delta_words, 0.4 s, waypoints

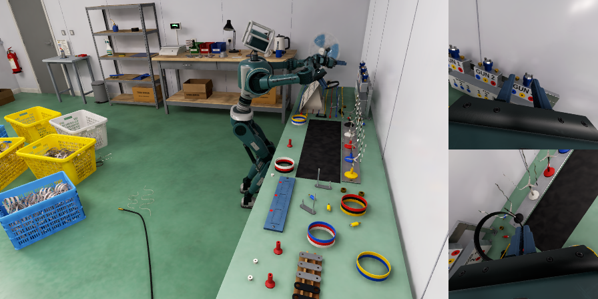R 660 619 1990, 47 72 -51, -86 23 -45, 4. L 861 522 2235, 99 14 -7, -7 0 -100, 35. Base. Camera 887, -3 47 88, 100 6 0

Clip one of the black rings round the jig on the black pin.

R right 0 close 4 L right 0 B503511500
